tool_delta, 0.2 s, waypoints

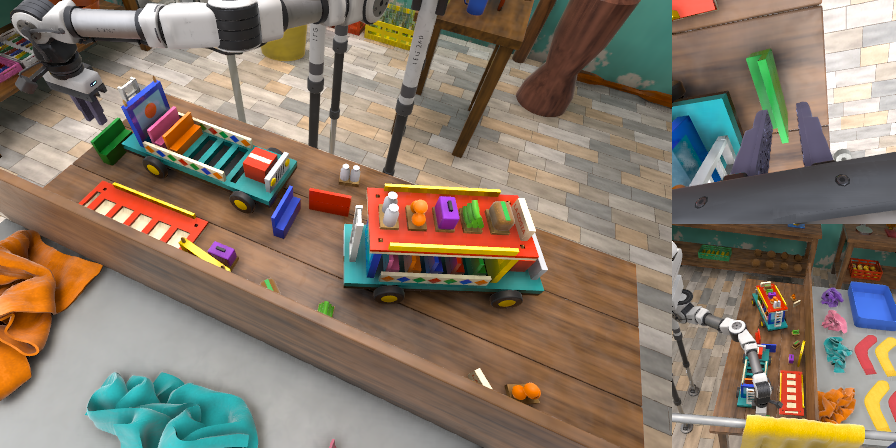R -530 613 705, 0 100 0, -94 0 35, 24. Base. Camera 721, 5 82 57, 100 -6 0

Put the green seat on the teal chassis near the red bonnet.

R499493519 B500500500
